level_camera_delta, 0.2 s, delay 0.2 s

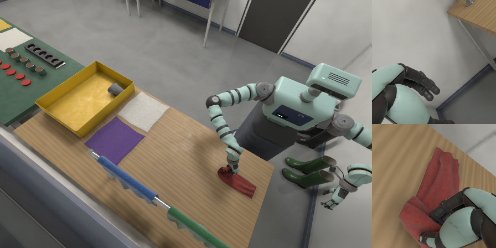R 357 985 310, -17 96 23, 54 29 -79, 8, tips 13 30 105, 18 50 105, 4 51 105. L 783 860 127, 0 100 0, 46 0 89, 40, tips 13 -13 104, 18 -66 105, 3 -66 105. Base. Camera 1832, 8 85 52, 100 -10 0

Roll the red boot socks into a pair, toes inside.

R508499491528491521498t500501500i500499500m500499499 L500500500500500500501t500501500i500500500m500500500 B500500500
